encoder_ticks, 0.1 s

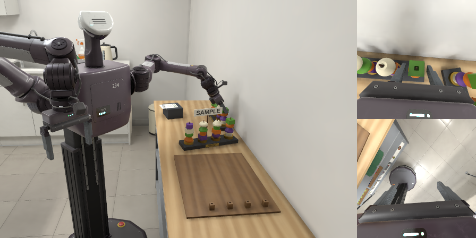R joints 9 137 19 129 -74 53 141, 332 -293 318, 0 0 -100, 0 -100 0, 110. L joints 83 125 -91 94 -49 -5 -76, 266 760 130, 41 41 -82, 71 -70 1, 55. Torso joints 729. Base. Camera 994 -640 702, -57 73 -38, 78 62 3
2150,3608,2263,3512,1207,2647,3654,110,2994,3470,1009,3112,1495,1990,1183,55,729,0,0,2048

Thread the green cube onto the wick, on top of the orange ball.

2150,3608,2263,3513,1207,2646,3654,110,2983,3477,1049,3120,1464,1996,1189,55,729,0,0,2048
